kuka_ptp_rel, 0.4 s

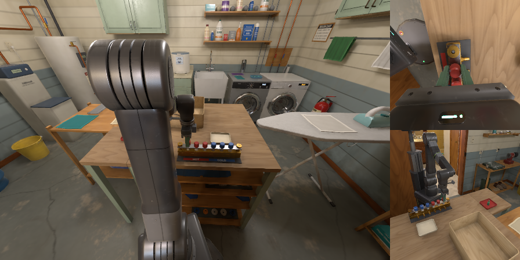R joints 17 18 95 0 68 96, 420 -178 954, 0 0 -100, 92 -40 0, 27. Torso joints 357. Base. Camera -87 -31 1415, 76 -28 -58, -35 -94 0

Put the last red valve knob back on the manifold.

PTP_REL {A1 0.03, A2 0.66, A3 0.88, A4 0.00, A5 -1.55, A6 -0.03}
GRIP(0.5)
